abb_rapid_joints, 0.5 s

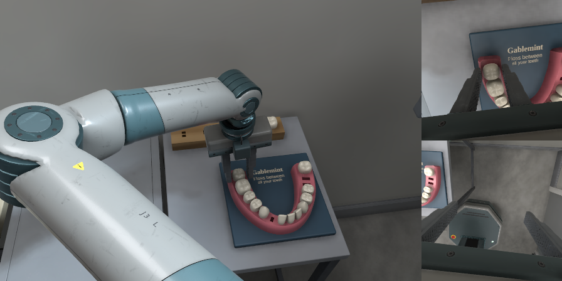R joints 104 29 -81 108 -74 101 -99, 536 -100 1024, 0 0 -100, 0 -100 0, 128. L joints 102 53 -116 113 92 -68 -114, 552 288 803, 2 -8 -100, 14 -99 8, 39. Torso joints 602. Camera 91 368 1506, 62 -2 -78, -3 -100 0
T_ROB_R: MoveAbsJ [103.7,29.2,-81.5,107.6,-73.9,100.6,-99.2], vmax, fine, tool0;
T_ROB_R: g_MoveTo 128.0;
T_ROB_L: MoveAbsJ [102.5,53.0,-116.0,113.4,92.1,-68.0,-113.6], vmax, fine, tool0;
T_ROB_L: g_MoveTo 39.3;
Set_torso [602.0];

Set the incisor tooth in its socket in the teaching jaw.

T_ROB_R: MoveAbsJ [103.7,29.2,-81.5,107.6,-73.9,100.6,-99.3], vmax, fine, tool0;
T_ROB_L: MoveAbsJ [106.2,53.3,-115.7,113.8,95.3,-70.2,-110.3], vmax, fine, tool0;
